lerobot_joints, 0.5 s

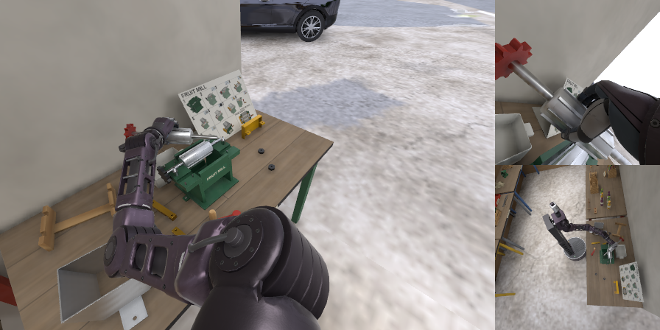R joints 53 1 63 82 -63 -36 16, 495 -597 259, 13 -56 -82, 18 -80 57, 44, tips 12 8 104, 18 64 105, 4 64 105, -10 67 103, -23 63 92. Torso joints 759. Base. Head -76 44. Camera 72 -84 685, 18 -70 -69, -97 -25 0
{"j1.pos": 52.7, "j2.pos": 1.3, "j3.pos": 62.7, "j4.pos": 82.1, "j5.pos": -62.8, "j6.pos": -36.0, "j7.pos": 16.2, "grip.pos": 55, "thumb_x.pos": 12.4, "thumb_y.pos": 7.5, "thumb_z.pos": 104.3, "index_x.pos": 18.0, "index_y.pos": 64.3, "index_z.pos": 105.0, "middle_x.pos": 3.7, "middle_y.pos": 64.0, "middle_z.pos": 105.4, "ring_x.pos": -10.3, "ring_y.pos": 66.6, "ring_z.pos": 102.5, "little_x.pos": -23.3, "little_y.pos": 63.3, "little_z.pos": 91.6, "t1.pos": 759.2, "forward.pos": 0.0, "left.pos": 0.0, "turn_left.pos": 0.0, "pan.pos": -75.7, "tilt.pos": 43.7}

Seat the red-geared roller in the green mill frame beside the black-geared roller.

{"j1.pos": 52.9, "j2.pos": 1.2, "j3.pos": 62.6, "j4.pos": 82.3, "j5.pos": -62.9, "j6.pos": -36.2, "j7.pos": 16.0, "grip.pos": 36, "thumb_x.pos": 11.9, "thumb_y.pos": 40.0, "thumb_z.pos": 96.6, "index_x.pos": 17.5, "index_y.pos": 51.1, "index_z.pos": 102.1, "middle_x.pos": 4.1, "middle_y.pos": 54.3, "middle_z.pos": 103.2, "ring_x.pos": -9.8, "ring_y.pos": 63.3, "ring_z.pos": 101.3, "little_x.pos": -23.6, "little_y.pos": 62.7, "little_z.pos": 91.7, "t1.pos": 759.6, "forward.pos": -3.0, "left.pos": 50.1, "turn_left.pos": -10.8, "pan.pos": -75.6, "tilt.pos": 43.7}
